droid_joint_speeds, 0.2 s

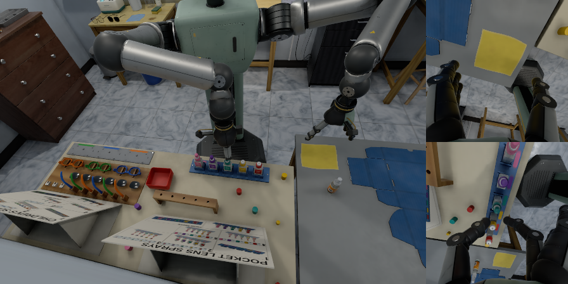R joints 114 10 -108 101 -72 20 -5, 480 3 915, 0 0 -100, -100 -10 0, 22, tips 0 -21 145, 23 102 129, 0 19 146, -23 101 131. L joints 138 68 -141 121 -77 11 -131, 419 393 890, -1 0 -100, 4 -100 0, 126, tips 0 76 145, 23 -74 147, 0 -74 147, -23 -74 147. Torso joints 649. Base. Camera 916 24 1557, -60 -9 -79, 1 99 -12

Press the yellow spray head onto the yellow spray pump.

[0.00, 0.00, 0.00, -0.01, 0.00, 0.00, 0.00, 0.82, 0.000, 0.000, 0.000, 0.000, 0.000, 0.000, 0.000, 0.000, 0.000, 0.000, 0.000, 0.000, 0.00, 0.00, 0.00, 0.00, 0.00, 0.00, 0.00, 0.00, 0.000, 0.000, 0.000, 0.000, 0.000, 0.000, 0.000, 0.000, 0.000, 0.000, 0.000, 0.000, 0.000, 0.008, -0.006, 0.04]
